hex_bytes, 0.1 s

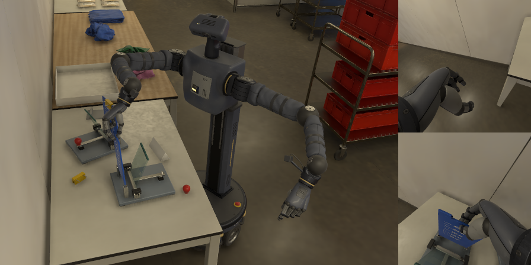R -294 910 1278, 17 90 -40, -92 0 -39, 1, tips 15 40 124, 23 56 125, 7 55 125, -10 43 55, -22 42 50. L 368 1044 1020, -29 95 13, 38 -1 93, 30, tips 15 -16 124, 15 -77 126, 7 -44 74, -10 -40 66, -22 -39 60. Base. Camera 1986, 3 56 83, 100 -5 0

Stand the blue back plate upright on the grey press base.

7F97FE81A7FC7EF80EFFF800800800800800800800800800800800800800800800800800800800800800B06800800800800800800800800800800800800800800800800800800
